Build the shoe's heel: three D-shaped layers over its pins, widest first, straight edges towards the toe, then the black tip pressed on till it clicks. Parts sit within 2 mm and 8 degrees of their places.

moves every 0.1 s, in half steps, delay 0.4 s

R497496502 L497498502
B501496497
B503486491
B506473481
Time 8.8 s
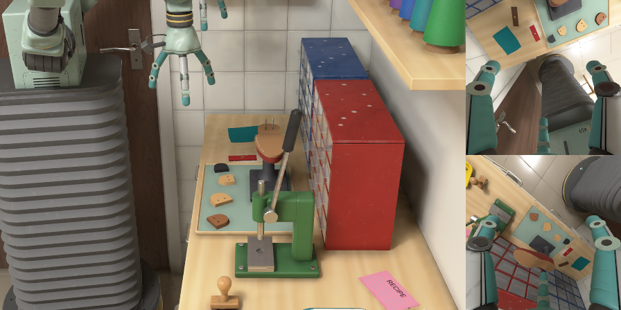C527 R469624572500600500485500599142t500418647i571541647m429541647e409549539 L476605661500600500515500401142t500582647i571459647m429459647e435552718

B508460473
B510451466
B511446464
B511446464
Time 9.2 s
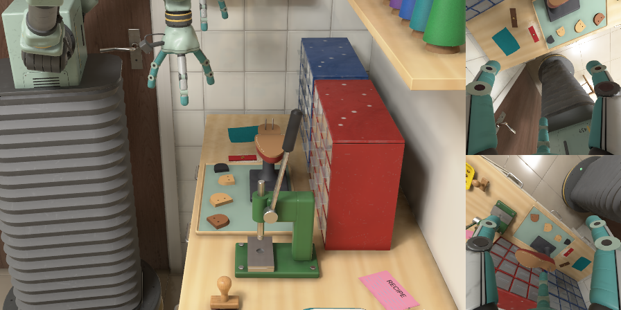C527 R468623570500600499487501599142t500418647i571541647m429541647e408549537 L477605658500600499513499401142t500582647i571459647m429459647e436552716

B509452468
B507461474
B505475482
B503488491
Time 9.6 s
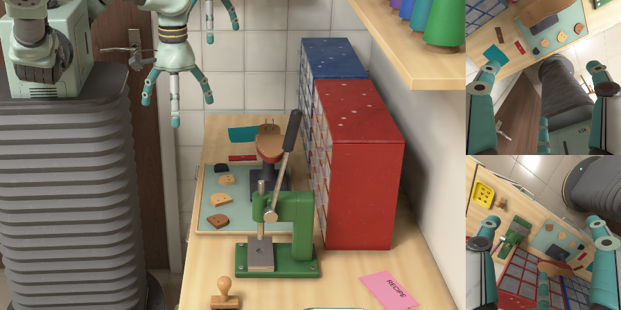C527 R467624539500600501496499600142t500418647i571541647m429541647e404549516 L484606626500600500504501400142t500582647i571459647m429459647e448552691

R498496511
hold
hold
hold
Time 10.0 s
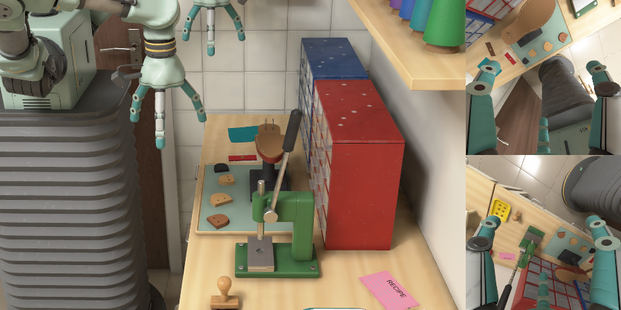C527 R464624518500600501502499600142t500418647i571541647m429541647e399548498 L486605604500600501498501400142t500582647i571459647m429459647e455552671

hold
hold
hold
hold
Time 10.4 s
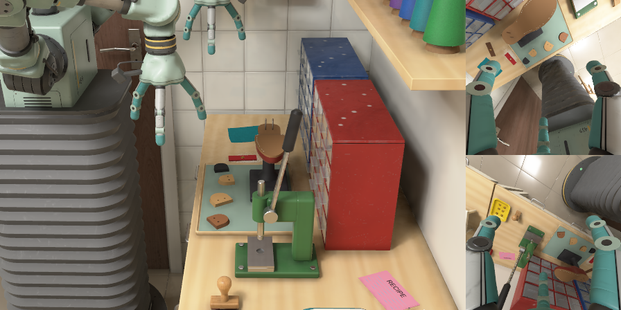C527 R464623521500600500502500600142t500418647i571541647m429541647e399548497 L486605607500600500498500400142t500582647i571459647m429459647e456552670

hold
hold
hold
hold
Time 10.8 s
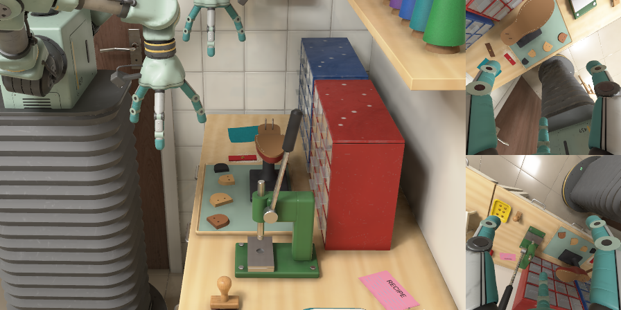C527 R464624519500600500503500600142t500418647i571541647m429541647e399549497 L486605604500600500497500400142t500582647i571459647m429459647e456552669

hold
L498508501500492500500t500496500i496502500m504502500
L499522498500482500500t500488500i489506500m511506500
L499544496500466500500t500488500i490506500m510506500
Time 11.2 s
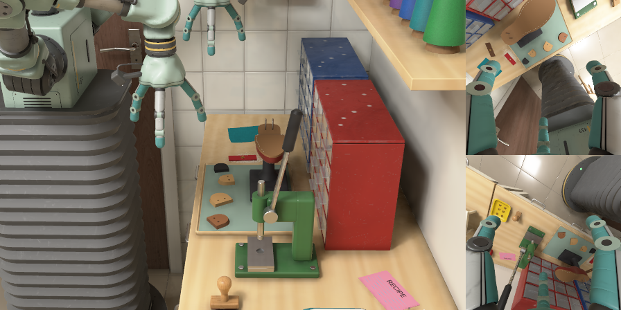C527 R464624520500600500502500600142t500418647i571541647m429541647e399549497 L486605605500600500497500400142t500582647i571459647m429459647e456552669

L499564488500452500500t500490500i491506500m509506500
L501586482500434500500t500494500i491506500m509506500
L502604476499420498500t500495500i490506500m510505500
L502620476499408498500t500495500i490505500m510505500
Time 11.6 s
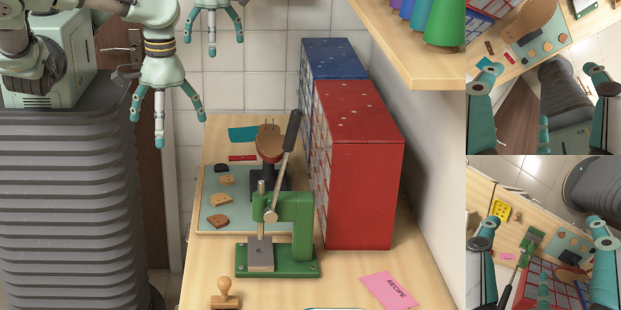C527 R464624519500600500503500600142t500418647i571541647m429541647e399549497 L486607605500600500502500400131t500574647i564463647m436463647e456553669

L501630474499400498500t500494500i490505500m510505500
L500636477500396500500t500493500i490505500m510506500
L500638477500394500500t500492500i490506500m510506500
L501640482500394500500t500491500i490506500m510506500
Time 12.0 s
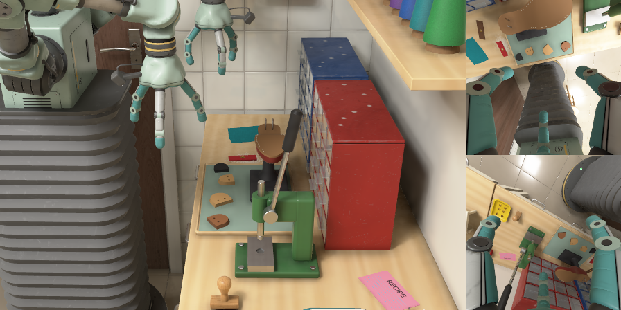C527 R464624519500600500502500600142t500418647i571541647m429541647e399549497 L487620602500600500535500406107t500565647i552470647m448470647e461558668

L501640484499392498500t500491500i491506500m509506500
L500640490499392498500t500491500i496503500m504503500
L498640494499392498500t500490500i496502500m504502500
L499642498499394498500i499500500m501500500
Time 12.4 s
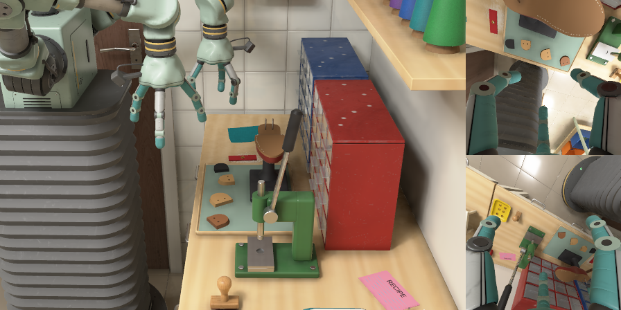C527 R464624519500600500502500600142t500418647i571541647m429541647e399549497 L488641598500600500578501437084t500556647i541476647m459476647e467570665

L497642500499394498500t500489498i483509495m517509495
L498642501499394498500t500497500i499501500m501501500
L497640500500394500500t500489498i489507497m511507497
L498634501500398500500t500500501i507496502m493496502
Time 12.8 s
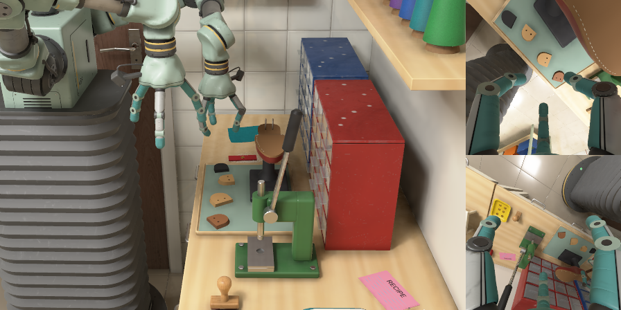C527 R464624519500600500502500600142t500418647i571541647m429541647e399549497 L488662596500600500599500488066t500544647i534480647m466480647e472583663

L498624501500404500500
L498608504499418498500t500504501
L497590502499430498500
L497566502499448498500
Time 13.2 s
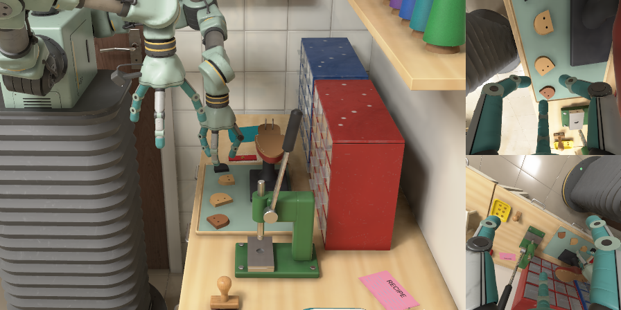C527 R464624519500600500502500600142t500418647i571541647m429541647e399549497 L488684596500600500591500541046t500535646i526485645m474485645e475599661

L497546502499464498500
L497526502500478500500
hold
L498504501500496500500
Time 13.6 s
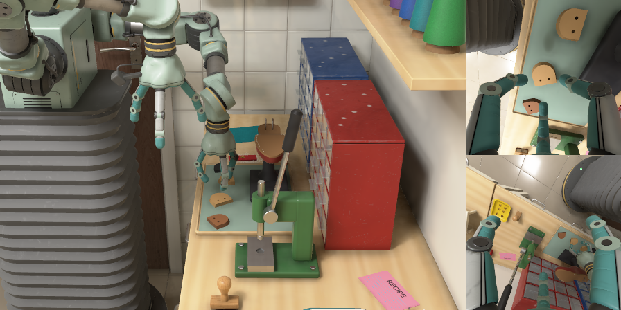C527 R464624519500600500502500600142t500418647i571541647m429541647e399549497 L488701596500600500565500576059t500538647i532481647m468481647e476613660

hold
hold
hold
hold
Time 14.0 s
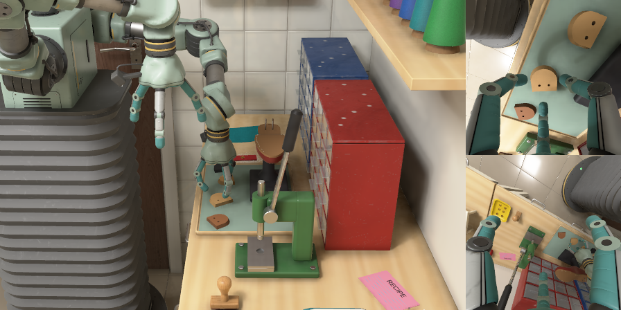C527 R464624519500600500502500600142t500418647i571541647m429541647e399549497 L488706596500600500555500583059t500538647i533481647m467481647e475618659

hold
L497496502
L496494505
hold
L498494504
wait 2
L498508504
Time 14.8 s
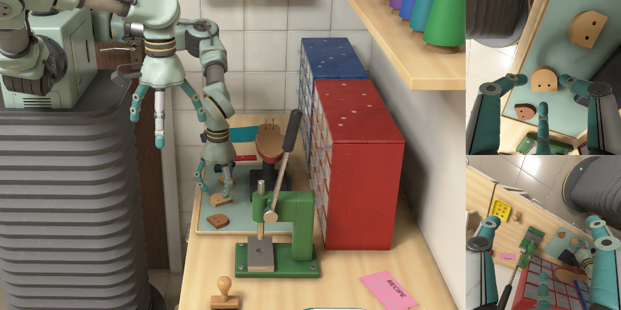C527 R464624519500600500502500600142t500418647i571541647m429541647e399549497 L488706596500600500555500583059t500538647i533481647m467481647e475618659

L498520504500502500500
L498532507
L498534504
L498532504
L497528502
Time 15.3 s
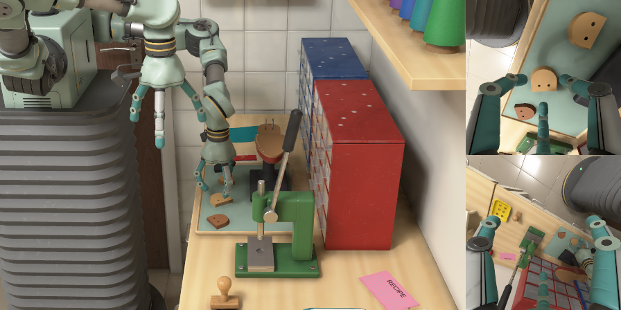C527 R464624519500600500502500600142t500418647i571541647m429541647e399549497 L488706596500600500555500583059t500538647i533481647m467481647e475618659

L498518501
hold
L498502501
hold
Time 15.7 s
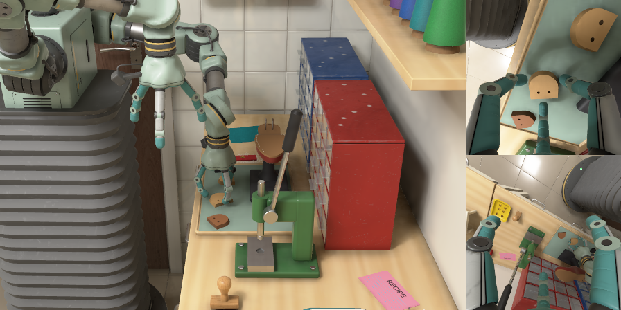C527 R464624519500600500502500600142t500418647i571541647m429541647e399549497 L488712596500600500556500583059t500538647i533481647m467481647e475622659

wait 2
Lt500495500i496502500m504502500
Li495503500m505503500
Lt500494500
Lt500494500i495503500m505503500
Lt500499500i495503500m501500500
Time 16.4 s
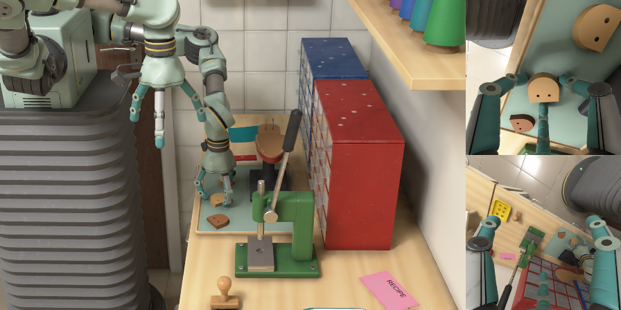C527 R464624519500600500502500600142t500418647i571541647m429541647e399549497 L488713596500600500556500583059t500538647i533481647m467481647e474624659

Lt500496498i495503498m505503498
Lt500491497i489507496m512507496
Lt500486495i484510493m518510493
L498496501i483510493m518510493
L497482502
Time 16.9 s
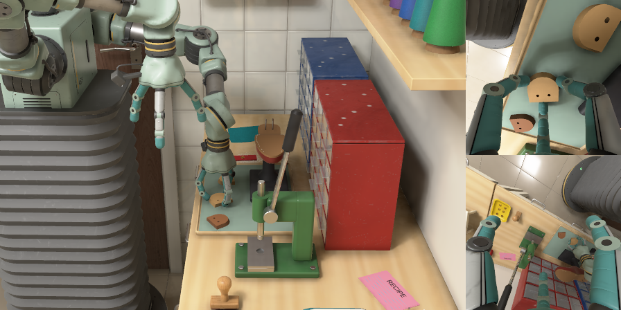C527 R464624519500600500502500600142t500418647i571541647m429541647e399549497 L488713596500600500556500583050t500533647i528483647m471483647e474624659

L497462502
L497432502499506498500
L500406503500510500500
L498376501500518500500
L498354501500522500500
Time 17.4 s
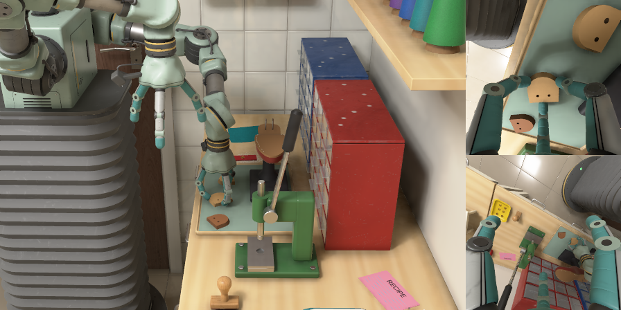C527 R464624519500600500502500600142t500418647i571541647m429541647e399549497 L488713596500600500556500583047t500531646i527484646m472484646e474623659

L497338502500526500500
L498330504500528500500
L507328510500530500500
L524332519500532500500
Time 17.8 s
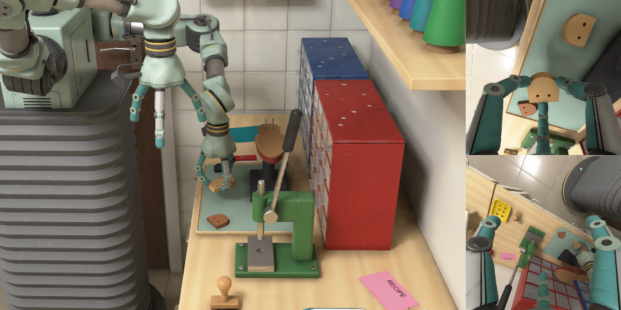C527 R464624519500600500502500600142t500418647i571541647m429541647e399549497 L488699596500600500560500580047t500531646i527484646m472484646e476615660

L553352538500534500500
L583378555500536500500
L610416570500534500500
L625450581500532500500
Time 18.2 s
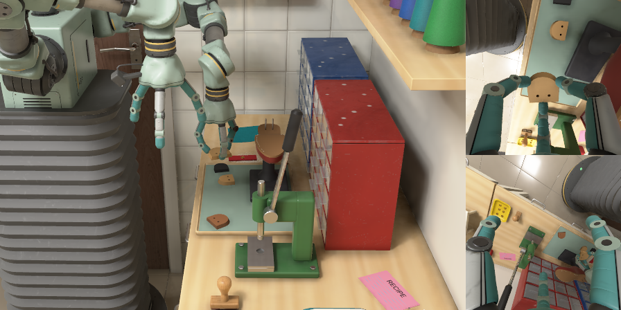C527 R464624519500600500502500600142t500418647i571541647m429541647e399549497 L489674597501600500571500570047t500531646i527484646m472484646e475598663

L626476583500528500500
L617490577500524500500
L592496564500520500500
L566498545500514500500
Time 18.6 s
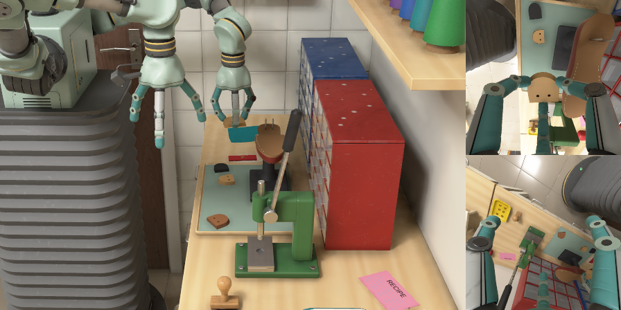C527 R464624519500600500502500600142t500418647i571541647m429541647e399549497 L501656604500600500583500556047t500531646i527484646m472484646e473585668

L536498528
L518498514
L505498506500502497500
hold
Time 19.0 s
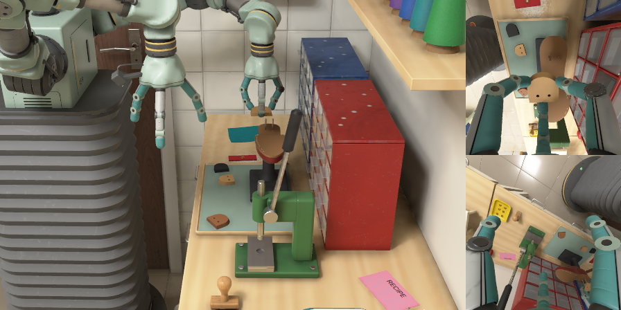C527 R464624519500600500503500600142t500418647i571541647m429541647e399549497 L519655616500600500589500546047t500531646i527484646m472484646e473586670

hold
hold
L498496504500500500500
Li483508494m516510494
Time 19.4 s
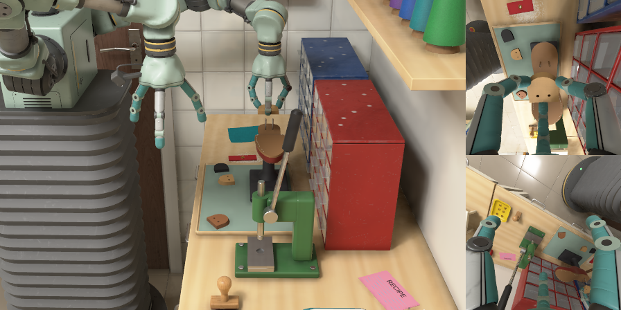C527 R464624519500600500502500600142t500418647i571541647m429541647e399549497 L522655618500600500590500543047t500531646i527484646m472484646e474587669

hold
hold
L499506518
L501514534503500500500
L504524552
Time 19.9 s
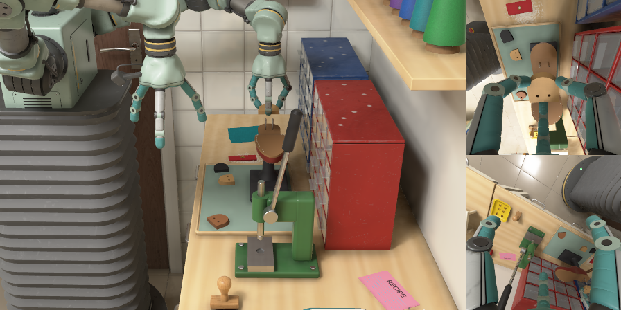C527 R464624519500600500502500600142t500418647i571541647m429541647e399549497 L522655618500600500590500543047t500531646i527484646m472484646e474587669

L505528556
L503528548503500500500
L501528532
L498526517
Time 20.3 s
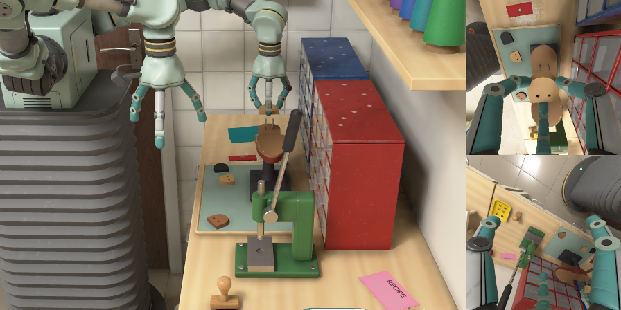C527 R464624519500600500502500600142t500418647i571541647m429541647e399549497 L523656620500600501590500543047t500531646i527484646m472484646e474587670

L498524507
L498520504
L498518504
L498512504
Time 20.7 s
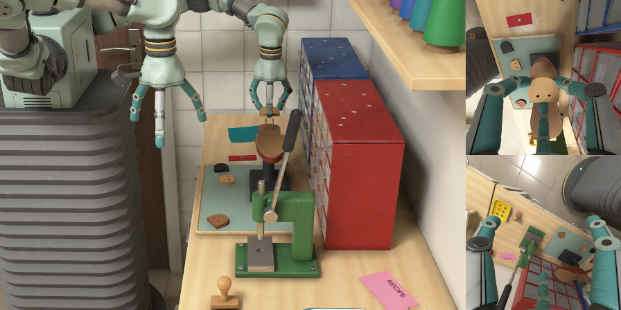C527 R464624520500600500502500600142t500418647i571541647m429541647e399549497 L524661627500600502590499543047t500531646i527484646m472484646e474589675

hold
L497502502
hold
Li484510494m517509494
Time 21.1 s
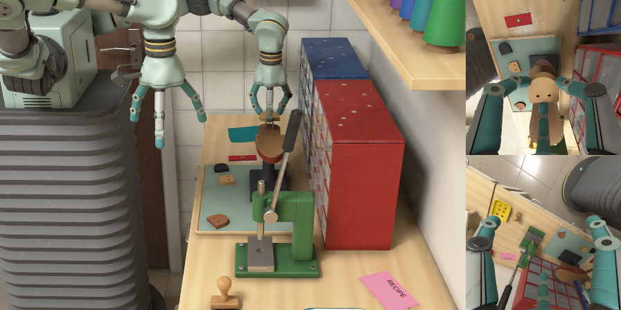C527 R464624519500600500503500600142t500418647i571541647m429541647e399549497 L524664627500600502590499543047t500531646i527484646m472484646e474592676

hold
L497498502
L497506502
L497516502
L497526502
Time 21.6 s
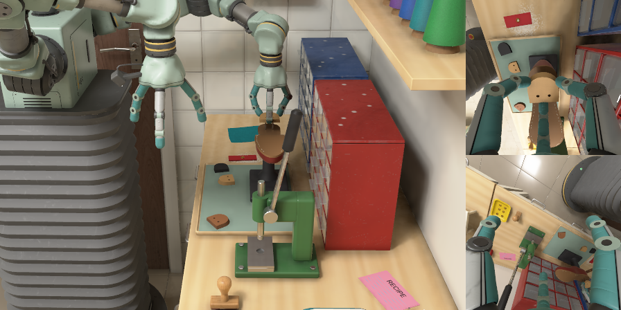C527 R464624519500600500502500600142t500418647i571541647m429541647e399549497 L524665627500600502590499543047t500531646i527484646m472484646e475592676

L497530502
L497530502
L497528502
L497520502
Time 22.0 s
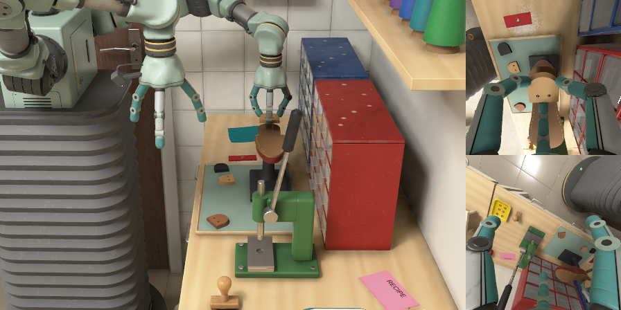C527 R464624519500600500502500600142t500418647i571541647m429541647e399549497 L524666627500600502590499543047t500531646i527484646m472484646e475593676

hold
hold
Li483509493m516510494
hold
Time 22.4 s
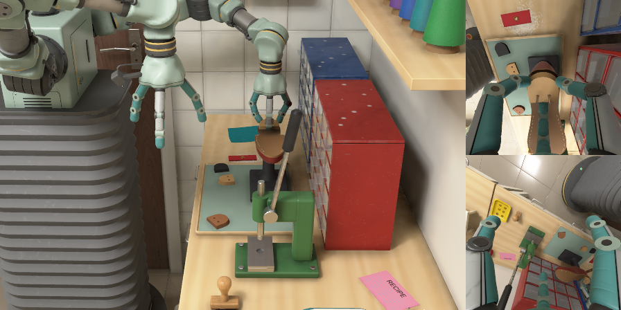C527 R464624519500600500502500600142t500418647i571541647m429541647e399549497 L524671627500600502590499543047t500531646i527484646m472484646e475596676

hold
Lt500493498i491504497m508505497
Lt500499500i500500501m500500501
Lt500502500i501499500m499499500
Lt500503500i502499500m498499500
Lt500503500i502499499m497498500
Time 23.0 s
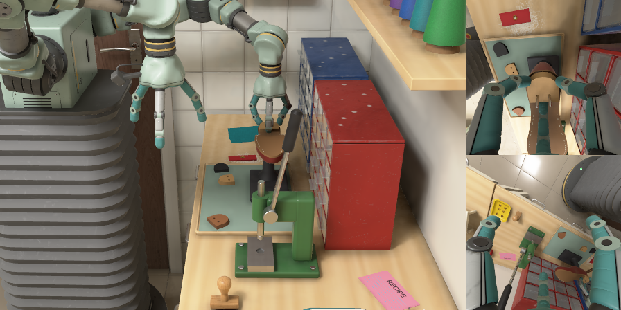C527 R464624519500600500502500600142t500418647i571541647m429541647e399549497 L524672627500600502590499543047t500531646i528484646m472484646e475597676

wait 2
Lm497498501
L497488502m496498501
L497468502
L494438499500502500500m496498501
L492406493m499500501
L476402471500510500500t500501500m501501500
L450422433500520500500i501499500
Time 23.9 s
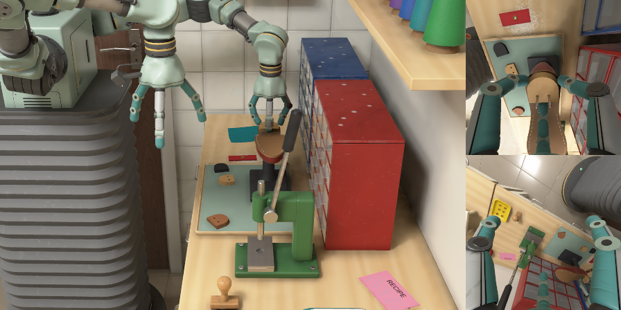C527 R464624519500600500502500600142t500418647i571541647m429541647e399549497 L524672627500600502590499543054t500535647i531482646m471483646e475597676

L424452395498530501500
L408474366498538501500
L400486352498542501500
L397492348498544501500
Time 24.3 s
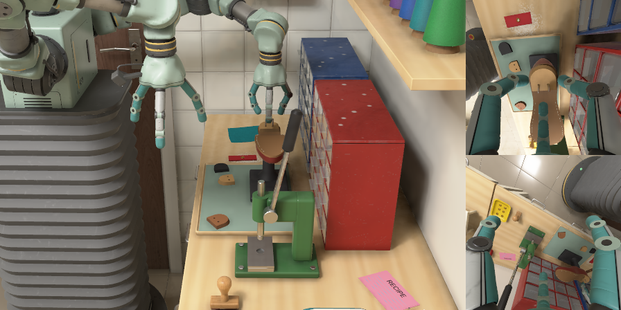C527 R464624519500600500502500600142t500418647i571541647m429541647e399549497 L523662626500600502591499542056t500535647i531482646m468481647e474590676

L394494347498544501500
L392496348498544501500
L395512352498548501500
L399538358497552500500
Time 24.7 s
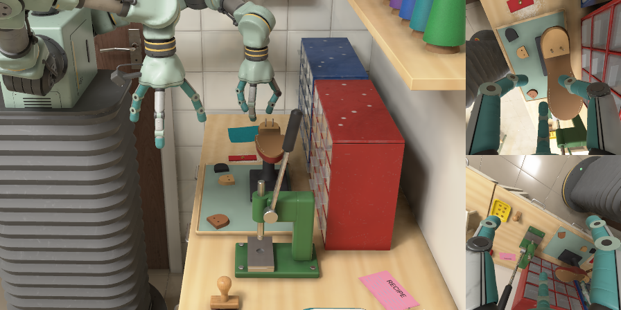C527 R464624519500600500503500600142t500418647i571541647m429541647e399549497 L512656609500600502597500526056t500536647i532482646m469482646e473585666

L416578380497554500500
L440620415497552500500
L467652452497548500500
L488670481497540500500
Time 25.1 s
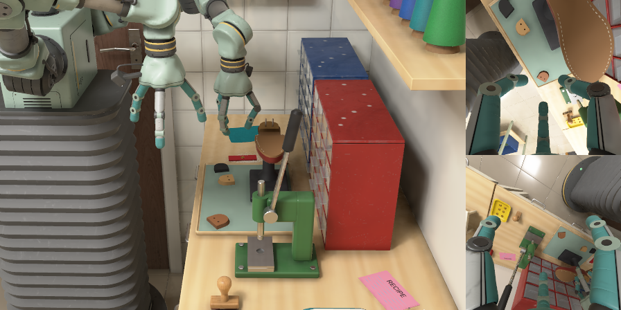C527 R464624519500600500502500600142t500418647i571541647m429541647e399549497 L496655585500600501600500503056t500536647i532482646m469482646e470585649

L502672499497532500500
L510666507499522498500
L514642509499514498500
L513608508
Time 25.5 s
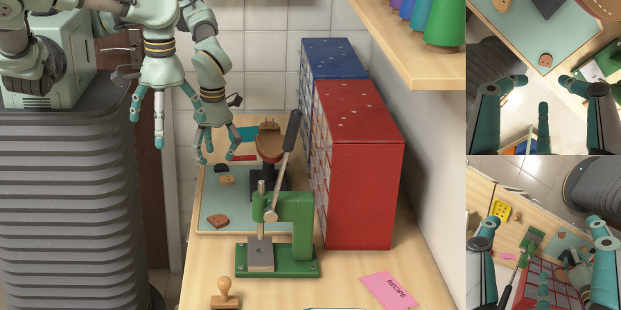C527 R464624519500600500502500600142t500418647i571541647m429541647e399548497 L486670569500600501597500475056t500536647i532482646m469482646e468595635

L508570507
L504538505
hold
hold
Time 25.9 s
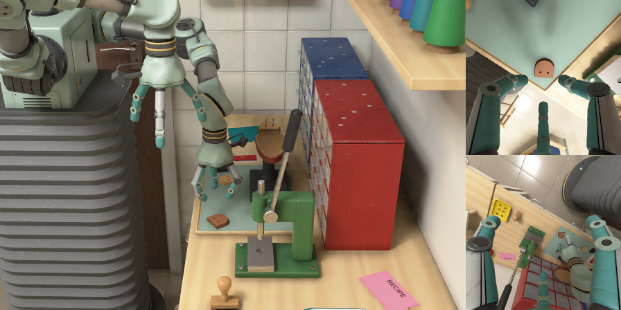C527 R464624520500600500502500600142t500418647i571541647m429541647e399548497 L487696569500600500592500462056t500536647i532482646m469482646e468613632

hold
hold
hold
hold
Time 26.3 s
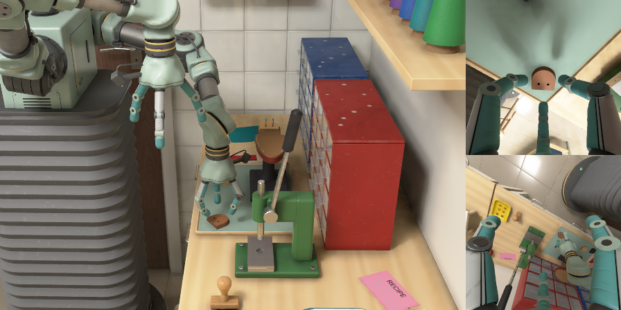C527 R464624519500600500503500600142t500418647i571541647m429541647e399548497 L488705569500600500592500460056t500536647i532482646m469482646e467619631

L497508502500502500500
L498520501
L498532501
L498534501
L498532504
L498528504
hold
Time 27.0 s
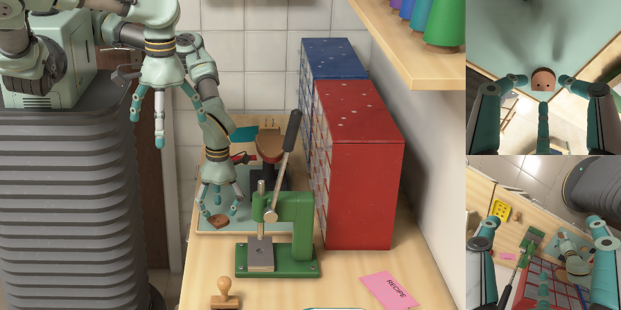C527 R464624519500600500502500600142t500418647i571541647m429541647e399548497 L489707569500600500592500460056t500536647i532482646m469482646e466620631

L497508502
L497502502
hold
hold
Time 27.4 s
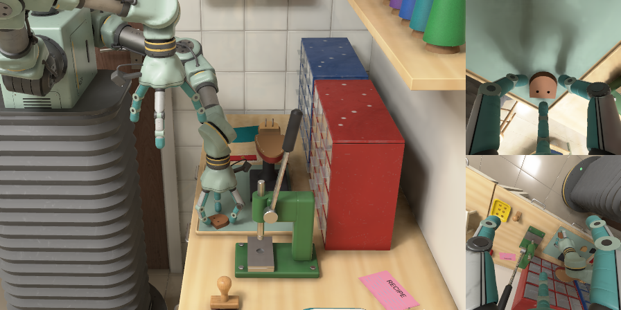C527 R464624519500600500502500600142t500418647i571541647m429541647e399548497 L489712569500600500591500460056t500536647i532482646m469482646e465625630

hold
Lt500496500i497502500m503502500
Lt500495500i496502500m504502500
Lt500495500
Lt500495500i496502500m504502500
Lt500495500i497502500m504502500
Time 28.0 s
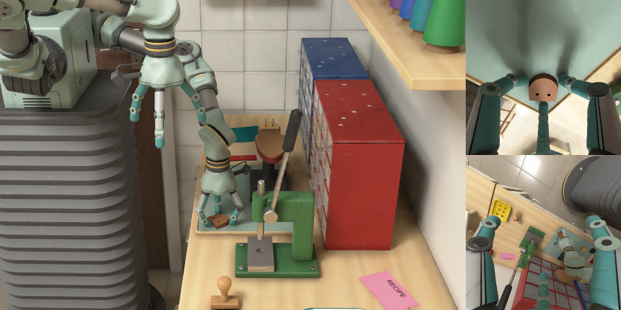C527 R464624519500600500502500600142t500418647i571541647m429541647e399548497 L489713569500600500591500460056t500536647i532482646m469482646e465626630

Lt500495500i497502500
Lt500497499m503502499
Lt500493497i491505497m509506497
Lt500488495i485509494m515509494
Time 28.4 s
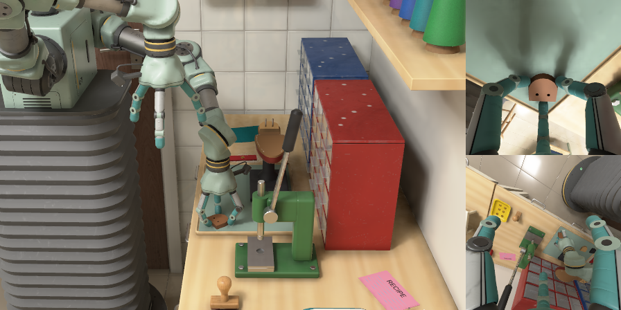C527 R464624519500600500502500600142t500418647i571541647m429541647e399548497 L489713569500600500591500460047t500530647i528484646m472484646e465626630

Lt500487495i484510493m516510493
L497494502
L497480502i485509494
L498458501500498500500i485508494
L500426503500490500500
L500396503500482500500
L498364504500472500500
L497340502500464500500
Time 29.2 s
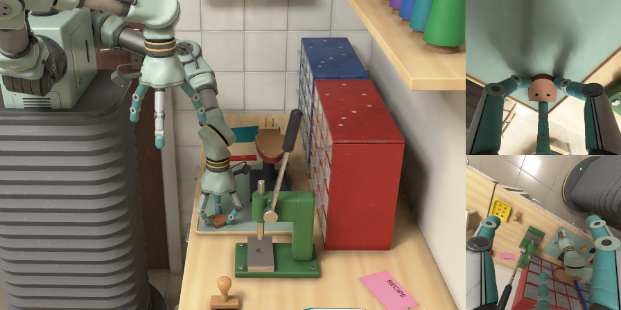C527 R464624519500600500502500600142t500418647i571541647m429541647e399548497 L488713569500600500591500460043t500528646i526485646m474485646e465625630

L497324502500458500500
L498318507500456500500
L510322523500452500500
L523332545500448500500
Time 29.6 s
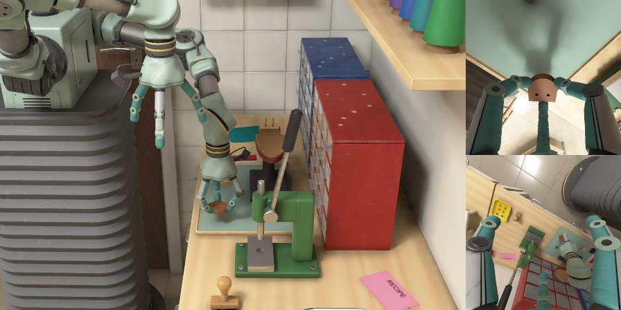C527 R464624519500600500502500600142t500418647i571541647m429541647e399548497 L489701569500600500594500466043t500528646i526485646m474485646e467616632

L550360577500444500500
L570392607498444501500
L588434632498448501500
L597464644498452501500
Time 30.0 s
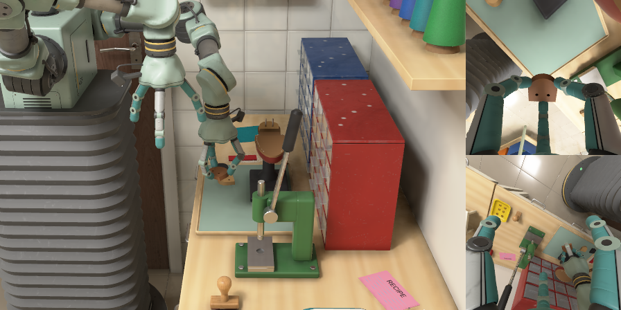C527 R464624519500600500502500600142t500418647i571541647m429541647e399548497 L489674570501600500599499488043t500528646i526485646m474485646e468598635

L599486650501454502500
L601494649500454500500
L595498641502458499500
L586498628502462499500
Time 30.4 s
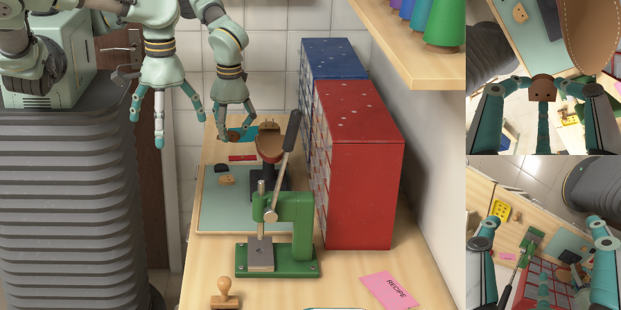C527 R464624519500600500502500600142t500418647i571541647m429541647e399548497 L498656583501600500599499517043t500528646i526485646m474485646e470586647

L568498604502470499500
L549498579500478500500
L527498547
hold
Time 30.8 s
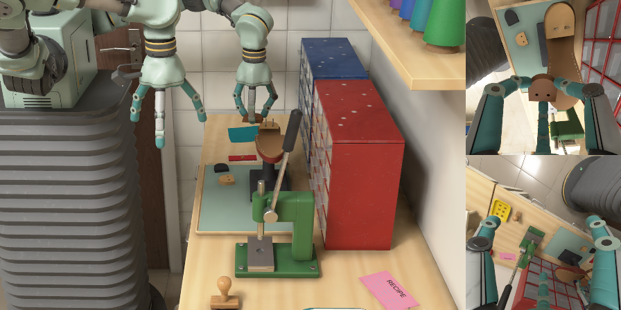C527 R464624519500600500503500600142t500418647i571541647m429541647e399549497 L514654605500600499592500540043t500528646i526485646m474485646e473585663

L503498510
hold
hold
hold
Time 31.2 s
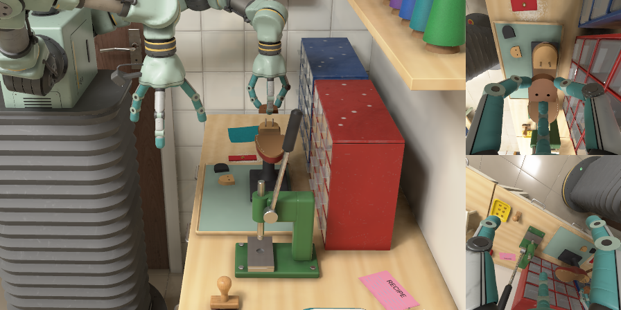C527 R464624519500600500503500600142t500418647i571541647m429541647e399549497 L523655618500600500585500552042t500528646i526485646m474485646e473587669

hold
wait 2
L496506515502500499500
L497516530503500500500
L498526541504500499500
